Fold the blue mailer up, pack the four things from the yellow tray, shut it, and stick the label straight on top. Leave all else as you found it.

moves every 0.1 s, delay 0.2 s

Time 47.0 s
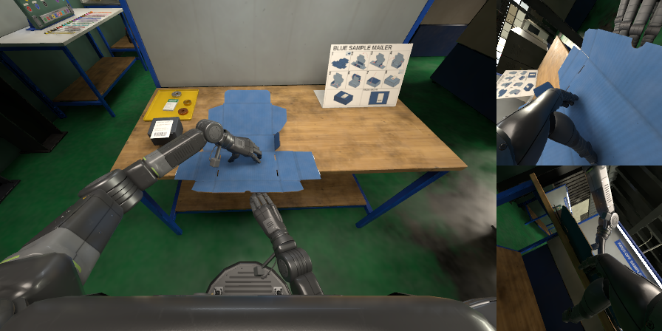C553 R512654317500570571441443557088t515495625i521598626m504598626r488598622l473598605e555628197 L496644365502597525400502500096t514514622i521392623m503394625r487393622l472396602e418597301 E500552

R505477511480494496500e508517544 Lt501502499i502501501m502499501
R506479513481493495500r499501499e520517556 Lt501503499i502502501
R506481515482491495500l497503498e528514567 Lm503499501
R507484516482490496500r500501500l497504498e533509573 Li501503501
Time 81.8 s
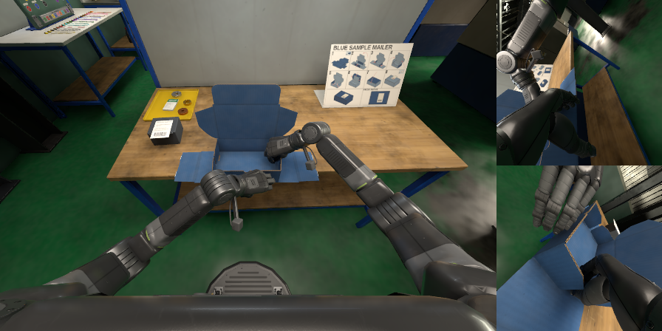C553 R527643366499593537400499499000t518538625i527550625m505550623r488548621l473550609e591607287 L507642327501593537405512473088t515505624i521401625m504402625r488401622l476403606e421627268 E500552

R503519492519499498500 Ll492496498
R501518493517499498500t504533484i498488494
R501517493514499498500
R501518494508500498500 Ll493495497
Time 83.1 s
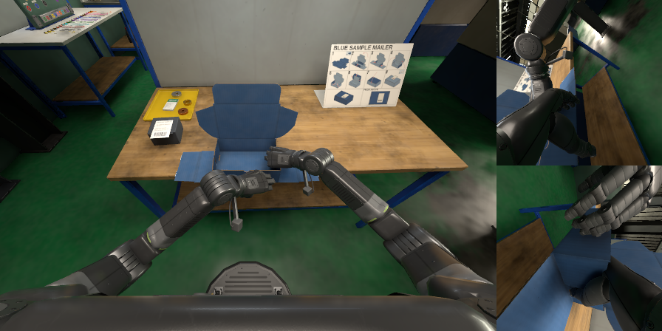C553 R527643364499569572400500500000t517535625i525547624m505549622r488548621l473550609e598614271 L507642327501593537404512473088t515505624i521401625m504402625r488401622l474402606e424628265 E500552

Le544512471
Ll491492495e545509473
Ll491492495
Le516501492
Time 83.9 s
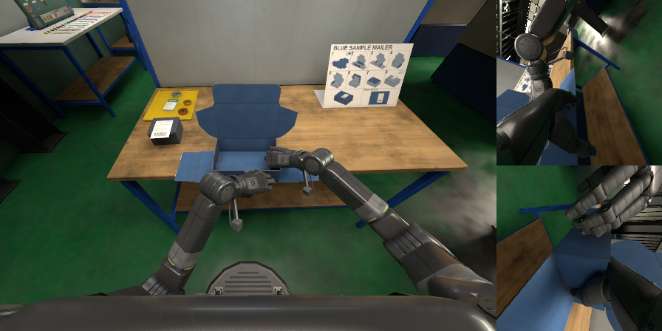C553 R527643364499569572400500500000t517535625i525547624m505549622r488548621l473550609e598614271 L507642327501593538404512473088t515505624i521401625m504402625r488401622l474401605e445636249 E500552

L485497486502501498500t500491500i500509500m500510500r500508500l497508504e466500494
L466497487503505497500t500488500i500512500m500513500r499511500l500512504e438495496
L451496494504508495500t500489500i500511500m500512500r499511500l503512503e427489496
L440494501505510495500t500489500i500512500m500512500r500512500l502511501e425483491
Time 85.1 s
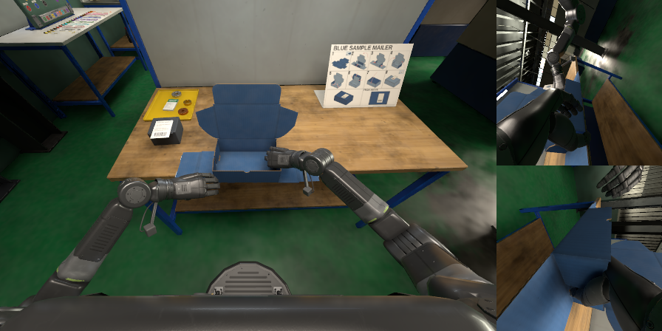C553 R527643364500569572400500500000t517535625i525547624m505549622r488548621l473550609e598614271 L465637324525584549404528501043t515483625i521424626m504425625r488423622l473422609e393619238 E500552

L471506503508499491500
L482512502508495489500
Ri498488494 L487514503509492489500
L491516503510490488500
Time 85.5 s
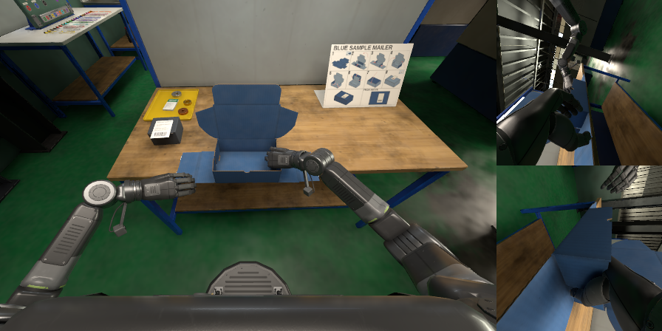C553 R527643364500570571400500500000t515536625i522548624m505549622r488548621l473550609e598614271 L445636325538574556408538512041t515481624i521425625m504425625r488424622l473422609e389616230 E500552

R502517496 L493517503510489488500
Ri495490495 L495518502509489487500
L496518502509488487500
L497519503509488487500
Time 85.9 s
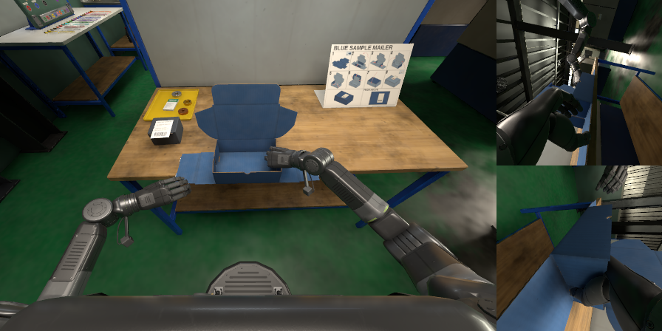C553 R527643364500569572400500500000t517536625i525547624m505549622r488548621l473550609e598614271 L440641326541559569415552507041t515481624i521425625m504425625r488424622l473422609e400623222 E500552

L496519503510488487500
L496518504510488487500
L496518504510488487500
L497519504509488487500
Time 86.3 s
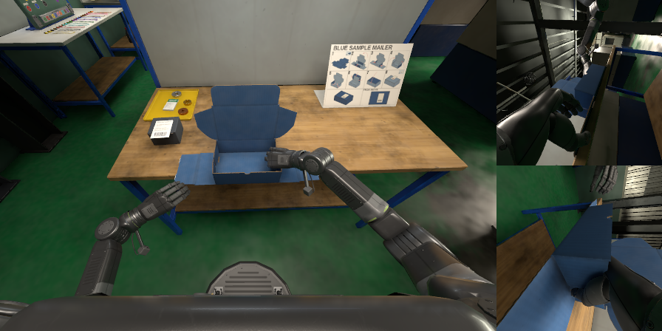C553 R527643364500571571400501500000t515536625i522548624m505549622r488549621l473550609e598614272 L438647327539545580423564502041t515481624i521425625m504425625r488424622l473422609e415630218 E500552

L497520504509488488500
L497520506508489488500
L497522508508490489500
L499524516505493492500
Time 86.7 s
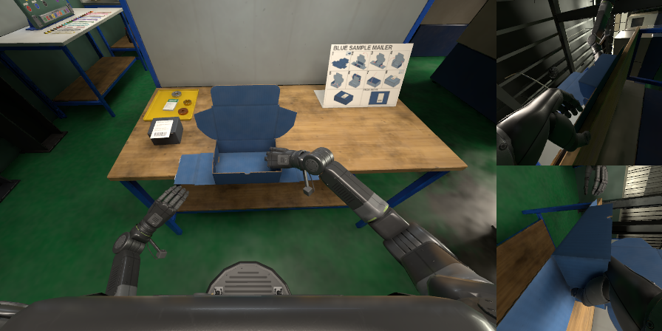C553 R527643364500571571400501500000t515536625i522548624m505549622r488549621l473550609e598614272 L436655329530524592438578500041t515481624i521425626m504425625r488424622l473422609e430634220 E500552

L500524525503496496500
L500516533
L500507534
L500501524
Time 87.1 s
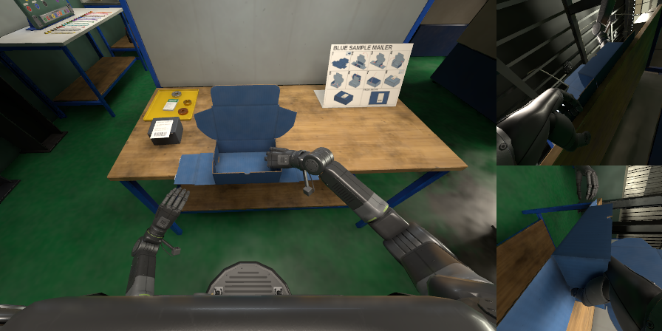C553 R527643364500571571400501500000t515536625i522548624m505549622r488549621l473550609e598614272 L435663334523513596447585501041t515481624i521425626m504425625r488424622l473422609e435636232 E500552

hold
hold
hold
L501484500499500500500
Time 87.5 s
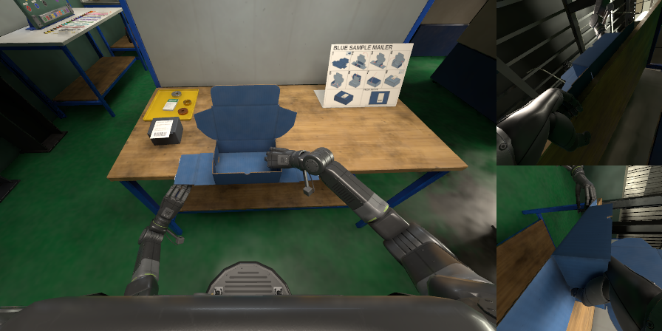C553 R527643363500571571400501500000t515536625i522548624m505549622r488549621l473550609e598614271 L435665343523513596447585501041t515481624i521425626m504425625r488424622l473422609e434636241 E500552

L502468499
L502457497498501500500
L503457497
L505458499498502500500e497499479
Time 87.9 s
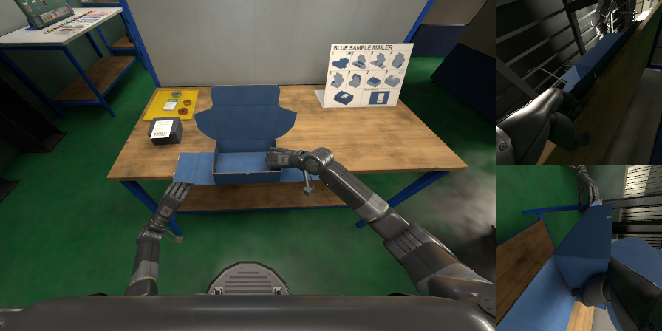C553 R527643364500571571400501500000t515536625i522548624m505549622r488549621l473550609e598614272 L435659343523514596447585500041t515481624i521425626m504425625r488424622l473422609e435636237 E500552

L508460501498503500500e494498484
L514463505496506500500m499498500e489498490
L520465508495508499500e481497495
L525466510494509499500e472495499
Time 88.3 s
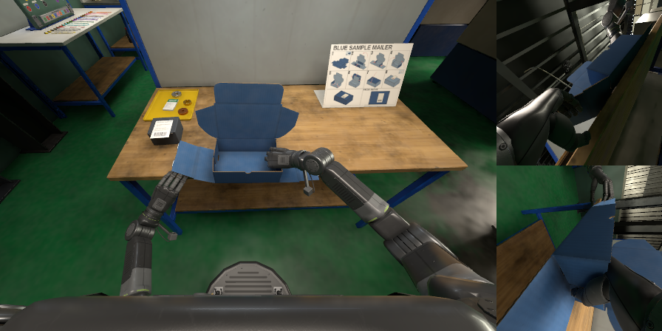C553 R527643364500570571400500499000t515536625i522548624m505549622r488548621l473550609e598614272 L436643342525517595447585499041t515481624i521425625m504426625r488424622l473422609e435636229 E500552

L527469511494509500500m500498501e472495503
L530475512494509500500e483497510
L534481513494509500500e493500516
L537485514494509500500m500501500e495500520
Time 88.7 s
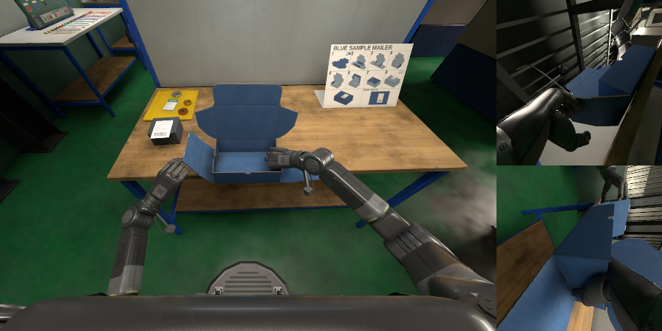C553 R527643364500571571400500499000t515536625i522548624m505549622r488548621l473550609e598614272 L445631344536524590447585499041t515481624i521425625m504424625r488424622l473422609e426635228 E500552

L537489515494509501500i501499500e492499522
L533494515494509503500i501498500e487496523
L529499514494509507500
L521503511494507512500
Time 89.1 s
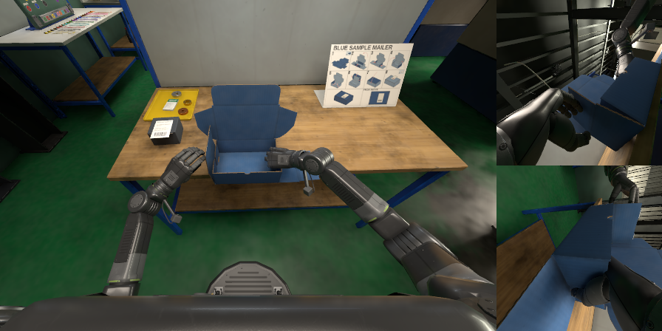C553 R527643364500571571400501500000t515536625i522548624m505549622r488549621l473550609e598614272 L459624349546531583447585499041t515481624i521426625m504424626r488424622l473422609e423634235 E500552

L516504509495506516500
L511504508496504518500i501496500
L509504508496504519500
L507505509495503520500
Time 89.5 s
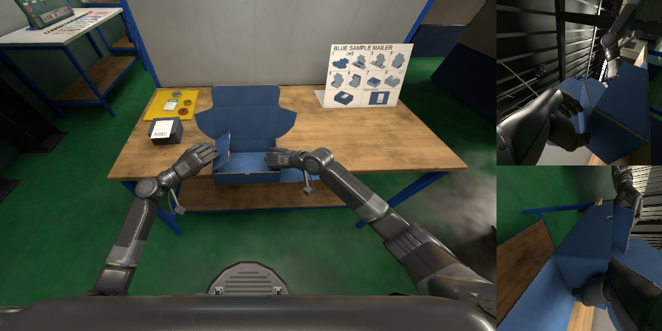C553 R527643364501571571400501500000t515536625i522548624m505549622r488549621l473550609e598614272 L468625352549543576436576498041t515481624i521426625m504424626r488424622l473422609e415631244 E500552

L505507511494504518500i500499501
L503512515492505513500
L500518519491506506500i500502501
L498520520491506501500
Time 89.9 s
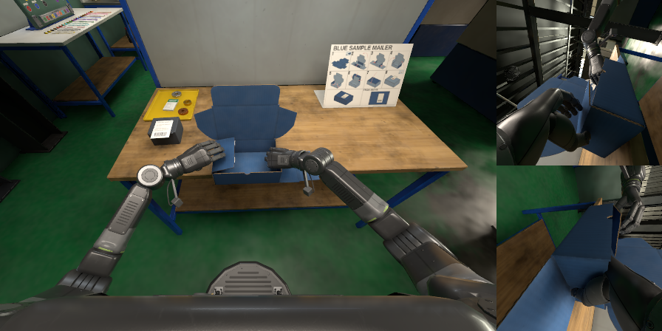C553 R527643364501571571400501500000t515536625i522548624m505549622r488549621l473550609e598614272 L470627355540559570418558498043t515481624i521422625m504424626r488424622l473422609e404625253 E500552

L496519518493505499500i500505500
L496513515495503505500i500505499
L496508511497501513500i500507499
L496503509499499519500i500507499
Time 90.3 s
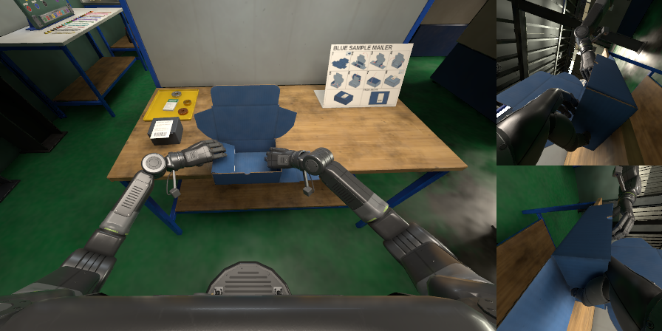C553 R527643364500571571400501500000t515536625i522548624m505549622r488549621l473550609e598614272 L470633360542567561416554499044t515481624i521421626m504424626r488424622l473422609e405622262 E500552

L496502507499499521500i499507499m500501499
L496502507499499521500i499507499
L496502506499499520500
L497501505500499514500i500507500
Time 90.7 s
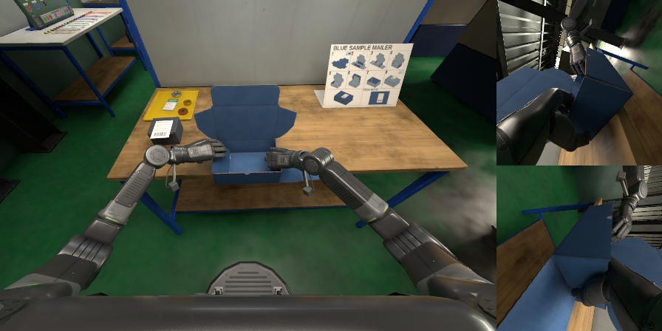C553 R527643364501571571400501500000t515536625i522548624m505549622r488549621l473550609e598614272 L468636364529577558407536498043t515481624i522423625m504424626r488424622l473422609e402617269 E500552

hold
hold
hold
hold
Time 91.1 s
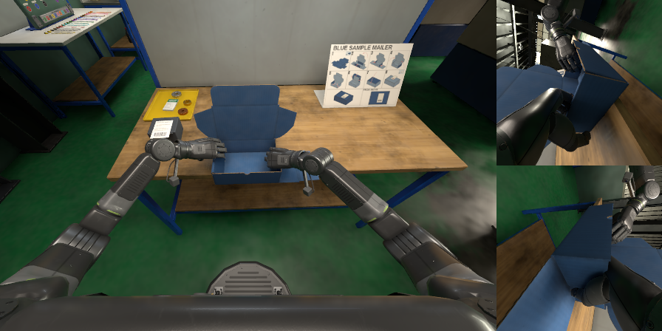C553 R527643364500571571400501500000t515536625i522548624m505549622r488549621l473550609e598614272 L466637365513581557402518498041t515481624i521425625m504425625r488424622l473422609e400613273 E500552

L501505501498503505500t500498500i499504499m500502500r500503500l499502500
L502510501495506510500t500493501i499501500m500508501r500509500l499507500
L504513501493507513500t500489500i500501500m500511500r500512500l500511500
L503513500492507513500t500495500i501501500m500499500r500504500l500505500
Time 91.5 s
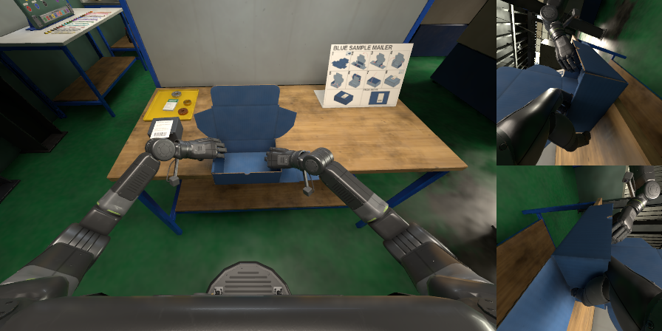C553 R527643364500571571400501500000t515536625i522548624m505549622r488549621l473550609e598614272 L466637365512581557401516499041t515481624i521426625m504425625r488425622l473422609e400613274 E500552

L501510500494505510500t500497498i500505499m501500498
L498506500t501489496i500510498m501502498
L498502500499500503500t502479493i500517497m501507498r500501499
R502515497 L497500500t502480493i500517497r500502499
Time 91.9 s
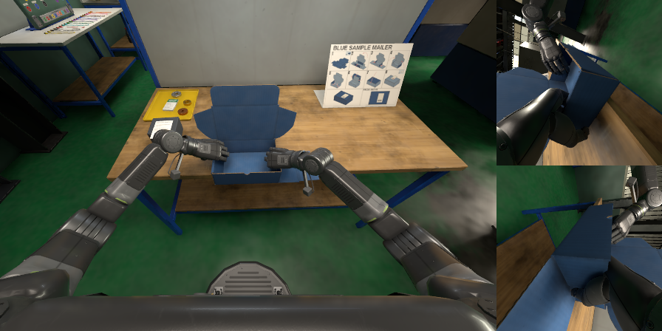C553 R527643363500571571400501500000t515536625i522548624m505549622r488549621l473550609e597614271 L467641364504587549400501507033t515473624i521424625m504427625r487432622l472430609e403610281 E500552

R502511498 Lt501484494i500519496m500509498r500504499l500502500
R501506498 L497499500501500501500i500520496m500509498l500503500
R500500499500500500500 L497498500
R500496499 L496497500502500501500
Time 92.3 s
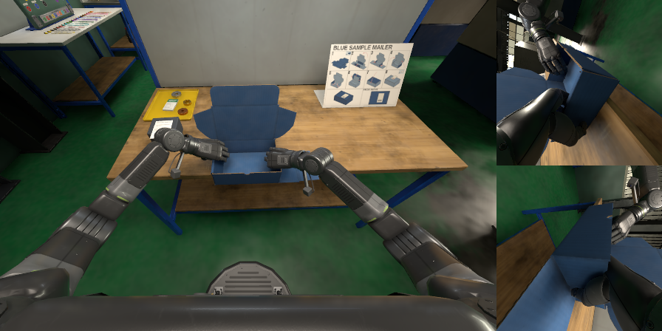C553 R527643363500571570400501500000t515536625i522548624m505550622r488549621l473550609e597614271 L467641364503588548400499507020t517463621i520426625m504429625r487433621l472430609e403609281 E500552

R500495499i497487494 Lt501484494r500502500
Lt501483493i500517496r500502500
R500498499 L500499499t501480492i500518495m500508498r500502500l500503500
Rt504531485i502485493r501495497
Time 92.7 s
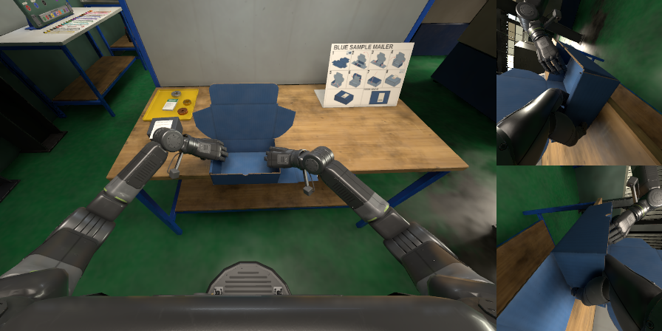C553 R527642363501571570400501500000t515538625i521550624m505551623r488550622l473550609e598614271 L466640364502587549400498507018t516464622i521430625m504432624r487435621l472432609e402609280 E500552

Lr500502500l500503500
hold
Lt501483493i499513497m500505499r500502500l500502500
L501498498t501488496i499510498m500503500
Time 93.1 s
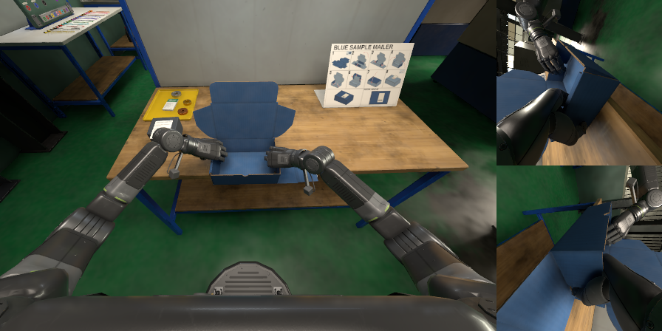C553 R527642363501571570400501499000t515538625i520550625m505551623r488550621l472550609e598614271 L466640364502587550400498507014t516462622i521433625m504435624r487437621l472435609e402609280 E500552

Rt503531486r500496498 Lt501489496
Lt501489496i500509498
Lt501489496m500504499l500502500
Lt500490497i500508498
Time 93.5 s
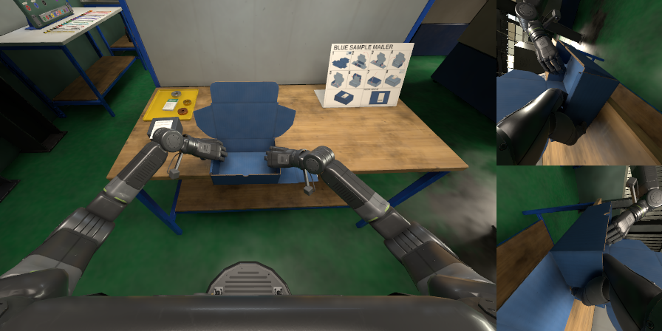C553 R527642363500571570400501500000t515538625i520550625m505551623r488550621l473550609e598614271 L466640364502587550400498507013t516463622i521434625m504435625r487438621l473437609e402609280 E500552

Lt500491497m500503499
Lt501487496i500510498m500504499
L500498499501500500500t501485495
Lt501485494i500511497
L499498498501500500500t501484494i499512497m501505499l500501500
L499498498501500500500
hold
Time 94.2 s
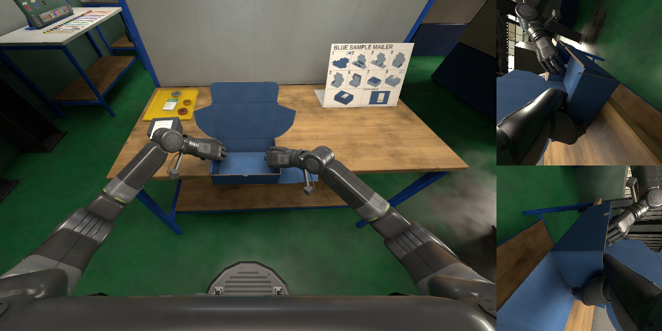C553 R527642363500571570400501500000t515538625i520550625m505551623r487550621l473550609e598614271 L466640363502586550400498507013t516463622i521434626m504436625r487438621l473439609e402609280 E500552

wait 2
Rt502530486m500496498
hold
L498499500
Lm500506498
hold
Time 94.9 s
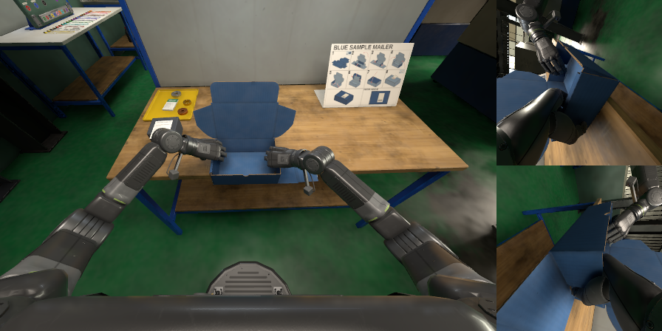C553 R527642363500571570400501500000t515538625i520550625m505551623r487550621l473550609e598614271 L466640363502586551400498507012t516462622i520434626m505436626r487438621l473440609e401609279 E500552

hold
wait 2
L500498499
hold
hold
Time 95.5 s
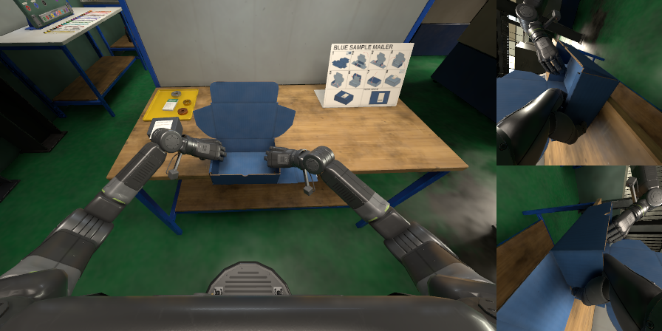C553 R527642363500571570400501499000t515538625i520550625m505551623r487550621l473550609e598614271 L466640363502586551400498507012t516462622i520434626m504436626r487438621l473440609e401609279 E500552

hold
L500503499499500496500
L499506500497500493500
hold
L500500499499500499500t502483493m500506497
Rt501530486l500499500 L500499498500500502500t503481492i500513496m500507497r501502500
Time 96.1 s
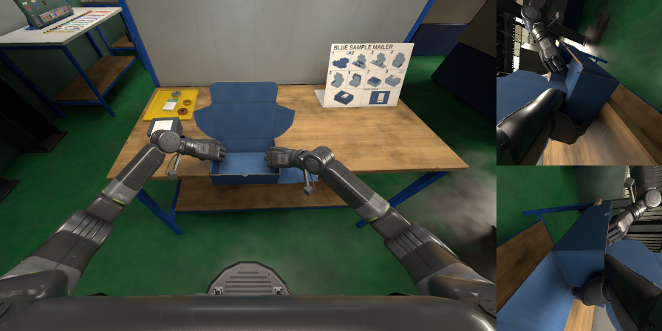C553 R527642363500571570400501499000t515538625i520550625m505551623r487551621l473550609e598614271 L466641364507587549400504507011t515462622i520435626m504436626r487438621l473440609e401610279 E500552

L500497499501500503500t504478490i500515495m500508496
L500496499501500503500t503485494i500510497m500506498
L501496499
L501497499500500501500t502486494i499510497r500502499
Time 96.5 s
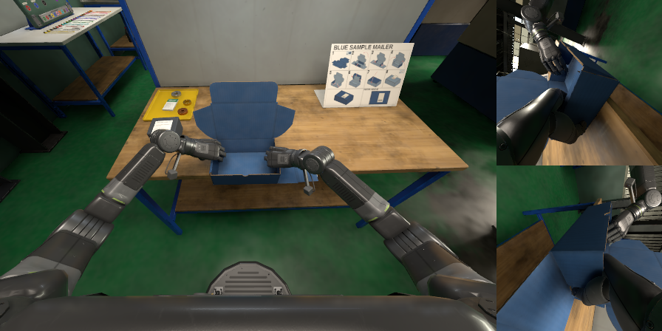C553 R527642363500571570400501499000t515538625i520550625m505551623r487551621l472550609e598614271 L466640363506587549400503507009t516461622i521436626m504437625r488438622l473440609e401609279 E500552

Lt502487494i499509497
Lt502484493i500510497m500505498
L500498499t503482491i500512496m500506497
Lt503479490i500513496m500507497
hold
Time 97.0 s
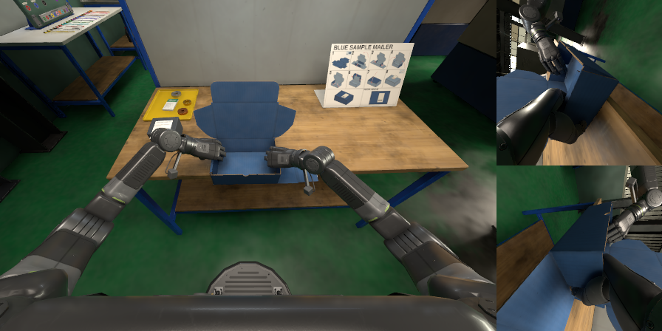C553 R527642363500571570400501500000t515538625i520550625m505551623r487550621l472550609e598614271 L466640363504587549400501508008t516460622i520437625m504438625r488439621l473440609e401609279 E500552

R500500499 Li499513496m501507498r500502500l500501500
R500501499 Lt503480491i499513496l500502500
Lm501507498
hold
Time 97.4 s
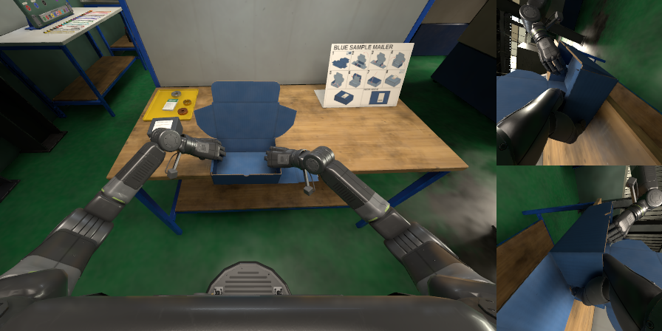C553 R527642363500571570400501500000t515538625i520550625m505551623r487550621l472550609e598614271 L466640363504587549400501508004t516458621i521439625m504439624r488439621l473440609e401609279 E500552

Rt500529486i499484492l500499499 Lt504479490i499513495m500508497r500503499l500502499
hold
L501499499502499501500t503481492i499512496m500507497
L501500499506500502500t503484493i500510497m500506498l501501500
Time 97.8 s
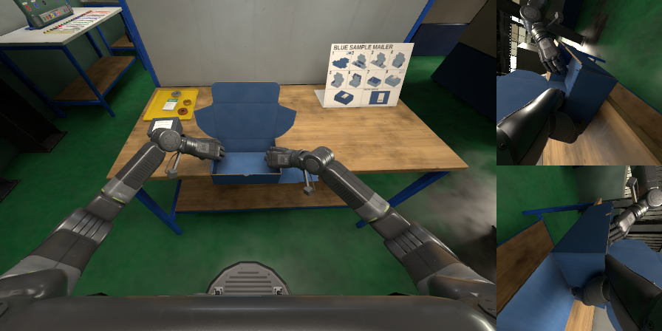C553 R527642363500571570400501500000t515538625i520550625m505551623r487550621l472550609e598614271 L466640363504587549400501508004t516458621i521439625m505440625r488440621l472441609e401609280 E500552

Ri498486493r501497499 L501503499511501503500t503486494i500509497r500502500
L501505499512501504500t503487495i500508498m500505498r500501500
L502506499511501504500t502488495l500501500
Rt499531486i495491496 L501507499508501503500t501493498i499505499m500503499r500501499
